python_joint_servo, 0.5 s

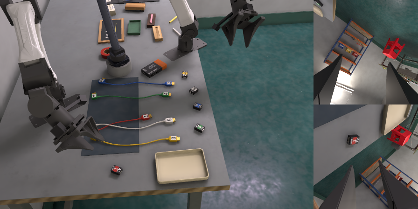R joints -16 -20 138 21 62 28, 363 -286 104, 69 29 -66, 29 73 62, 42. L joints -47 -24 136 45 33 -39, 292 363 122, 76 -42 -50, 26 90 -36, 75. Camera 933 -451 805, -59 39 -71, 59 81 -4
right.servo_j([-0.285, -0.344, 2.406, 0.364, 1.078, 0.480])
right.gripper.move(0.042)
left.servo_j([-0.824, -0.424, 2.376, 0.788, 0.573, -0.679])
left.gripper.move(0.075)

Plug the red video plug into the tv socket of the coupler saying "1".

right.servo_j([-0.088, -0.171, 2.293, 0.311, 1.177, -0.173])
